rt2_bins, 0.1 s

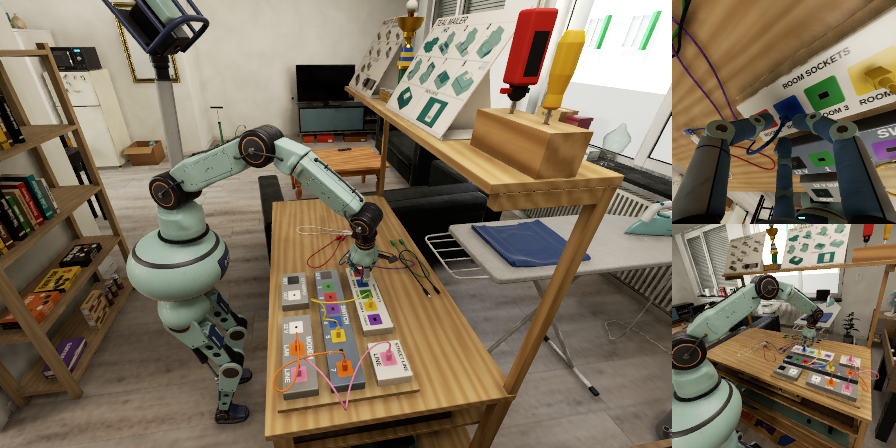R 577 -225 919, 8 28 -96, -89 -42 -20, 26, tips 0 -22 146, 17 10 145, -18 11 146. Base. Camera 353 -1025 1580, 14 85 -50, 99 -16 0

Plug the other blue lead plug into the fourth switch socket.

0 126 132 145 126 125 129 204 128 128 128 129 128 129 128 128 128 128 128 128
